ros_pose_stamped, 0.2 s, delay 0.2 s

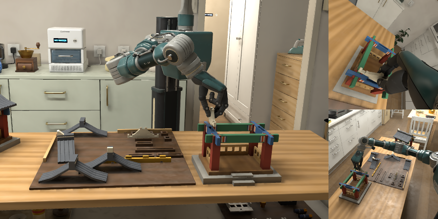R 628 -287 193, 1 4 -100, 52 85 4, 3, tips 15 37 124, 24 55 126, 6 56 125, -10 42 56, -22 42 51. Base. Camera 1472 -980 480, -82 51 -25, 52 85 3
pose: {position: {x: 0.6284, y: -0.2867, z: 0.1930}, orientation: {x: -0.270, y: -0.963, z: -0.019, w: 0.001}}
gripper: {position: 0.0031}
thumb: {thumb_x: 0.0148, thumb_y: 0.0372, thumb_z: 0.1240}
index: {index_x: 0.0235, index_y: 0.0548, index_z: 0.1259}
middle: {middle_x: 0.0058, middle_y: 0.0558, middle_z: 0.1248}
ring: {ring_x: -0.0100, ring_y: 0.0421, ring_z: 0.0561}
little: {little_x: -0.0219, little_y: 0.0419, little_z: 0.0509}
base: {forward: 0.0000, left: 0.0000, turn_left: 0.000}

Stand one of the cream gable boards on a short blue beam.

pose: {position: {x: 0.6326, y: -0.2862, z: 0.1847}, orientation: {x: -0.231, y: -0.973, z: -0.020, w: -0.003}}
gripper: {position: 0.0000}
thumb: {thumb_x: 0.0162, thumb_y: 0.0517, thumb_z: 0.1187}
index: {index_x: 0.0222, index_y: 0.0468, index_z: 0.1221}
middle: {middle_x: 0.0055, middle_y: 0.0506, middle_z: 0.1223}
ring: {ring_x: -0.0105, ring_y: 0.0416, ring_z: 0.0568}
little: {little_x: -0.0212, little_y: 0.0410, little_z: 0.0515}
